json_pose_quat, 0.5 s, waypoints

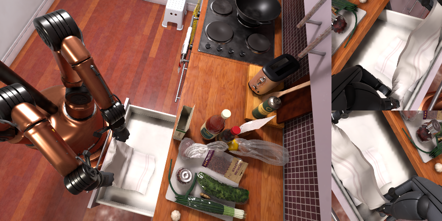R 410 88 1009, -27 -39 -88, 50 72 -48, 0, tips 13 40 104, 23 41 105, 4 39 106, -11 38 102. L 284 209 994, -35 -41 -84, -77 -39 51, 0, tips 11 -31 105, 14 -44 106, 5 -38 53, -9 -36 47. Camera 549 261 1833, -29 24 -93, 52 85 6
{"right": {"position": [0.410, 0.088, 1.009], "rotation": [0.075, -0.289, -0.925, 0.235], "gripper": 0.000, "thumb": [0.013, 0.040, 0.104], "index": [0.023, 0.041, 0.105], "middle": [0.004, 0.039, 0.106], "ring": [-0.011, 0.038, 0.102]}, "left": {"position": [0.284, 0.209, 0.994], "rotation": [0.275, 0.832, -0.480, -0.051], "gripper": 0.000, "thumb": [0.011, -0.031, 0.105], "index": [0.014, -0.044, 0.106], "middle": [0.005, -0.038, 0.053], "ring": [-0.009, -0.036, 0.047]}}

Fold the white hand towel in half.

{"right": {"position": [0.415, 0.087, 0.965], "rotation": [0.079, -0.288, -0.923, 0.244], "thumb": [0.014, 0.058, 0.096], "index": [0.017, 0.031, 0.100], "middle": [0.004, 0.034, 0.103]}, "left": {"position": [0.288, 0.209, 0.951], "rotation": [0.285, 0.831, -0.474, -0.056], "thumb": [0.014, -0.053, 0.096], "index": [0.017, -0.025, 0.097]}}
